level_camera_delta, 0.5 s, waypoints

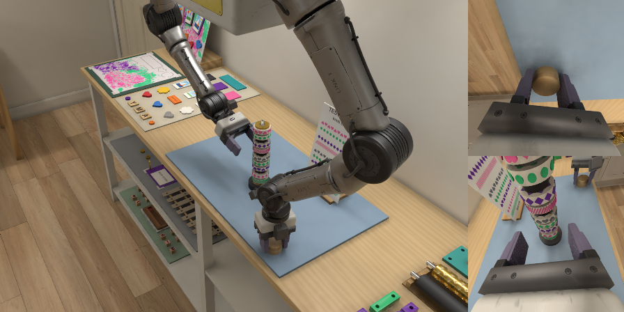R 37 806 1188, 59 41 -69, -76 0 -65, 72. L 103 905 873, 0 100 0, 95 0 31, 43. Camera 1737, 0 58 81, 100 0 0

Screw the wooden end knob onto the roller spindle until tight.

R517500480 L499454517500492500495
